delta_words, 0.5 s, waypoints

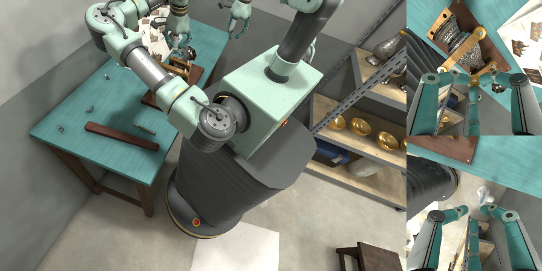R 236 491 914, 0 100 0, 53 0 85, 27, tips 0 -22 147, 18 11 147, -18 10 147. L -19 498 739, 2 100 6, -85 -1 53, 18, tips 0 18 132, 15 -8 132, -13 -9 132. Base. Camera 1522, 15 83 54, 98 -18 0

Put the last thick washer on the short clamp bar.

R right 0 close 1i500500500m500500500 L right 58 down 51 away 35 cw 19 close 15t500498499i497503497m502500499 B500500500
